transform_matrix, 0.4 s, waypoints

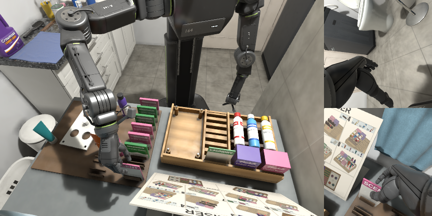R 596 -414 910, 14 31 -94, 91 -40 0, 13, tips 13 21 104, 13 57 105, 6 37 63, -8 34 56, -18 33 50. L 83 318 392, -47 -15 -87, 25 -97 3, 81, tips 13 10 103, 18 -89 104, 3 -90 105, -11 -90 102, -24 -88 86. Base. Camera 822 -338 1428, -62 12 -78, 24 97 -4
right matrix: 0.380 0.915 0.138 0.596 0.860 -0.404 0.312 -0.414 0.341 0.000 -0.940 0.910; gripper: 0.013; thumb: 0.013 0.021 0.104; index: 0.013 0.057 0.105; middle: 0.006 0.037 0.063; ring: -0.008 0.034 0.056; little: -0.018 0.033 0.050
left matrix: 0.848 0.247 -0.469 0.083 0.201 -0.969 -0.147 0.318 -0.490 0.030 -0.871 0.392; gripper: 0.081; thumb: 0.013 0.010 0.103; index: 0.018 -0.089 0.104; middle: 0.003 -0.090 0.105; ring: -0.011 -0.090 0.102; little: -0.024 -0.088 0.086
base: 0.000 0.000 0.000

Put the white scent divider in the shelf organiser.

right matrix: 0.380 0.914 0.140 0.596 0.859 -0.405 0.312 -0.414 0.342 0.001 -0.940 0.910; gripper: 0.007; thumb: 0.013 0.025 0.104; index: 0.013 0.053 0.105; middle: 0.006 0.037 0.062; ring: -0.008 0.034 0.055; little: -0.017 0.033 0.049
left matrix: 0.849 0.246 -0.468 0.083 0.200 -0.969 -0.147 0.318 -0.489 0.031 -0.871 0.392
